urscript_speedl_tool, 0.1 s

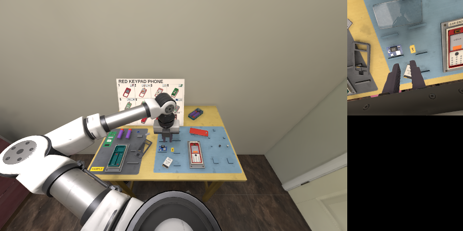R -31 482 340, 0 100 0, 100 0 -1, 21. Base. Head 0 43. Camera 585, 0 68 73, 100 0 0

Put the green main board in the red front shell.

speedl(in_tool([0.074, -0.224, -0.002, 0.00, 0.00, 0.00]), a=5)
rq_move(207)
set_base([0.000, 0.000, 0.00])
set_head([0.00, 0.00])
